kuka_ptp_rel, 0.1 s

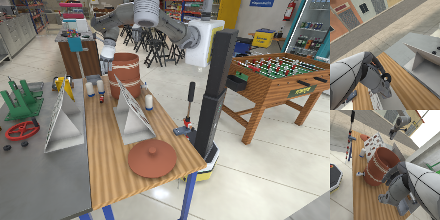R joints 81 32 -55 61 -69 84 119, 645 18 1189, 0 0 -100, -27 96 0, 36, tips 14 25 134, 25 77 136, 6 77 136, -11 43 71. L joints 41 115 -53 108 -100 96 -33, 363 639 1136, 16 10 -98, 68 -73 4, 15, tips 16 -28 122, 18 -72 123, 7 -47 75, -11 -44 67. Torso joints 812. Base. Camera -402 1214 1481, 44 -72 -54, -84 -54 4

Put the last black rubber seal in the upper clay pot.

R: PTP_REL {A1 -0.01, A2 0.03, A3 0.01, A4 0.07, A5 0.00, A6 -0.01, A7 0.03}
R: GRIP(36.2)
L: PTP_REL {A1 1.62, A2 -3.11, A3 2.12, A4 1.15, A5 -1.43, A6 3.33, A7 -0.30}
L: GRIP(11.9)
